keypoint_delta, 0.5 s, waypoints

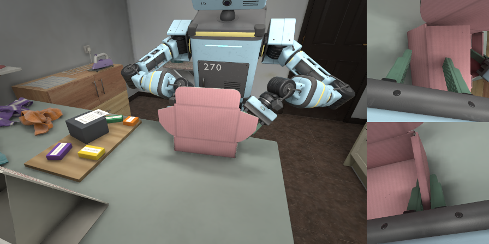R -23 428 631, -12 82 -56, -98 0 20, 9. L 213 369 587, -66 71 -26, -73 -52 44, 54. Base. Camera 1305, 0 49 87, 100 1 0

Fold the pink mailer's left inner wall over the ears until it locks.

R501512500496502502505502500 L478505502508508480522498474 B500500500
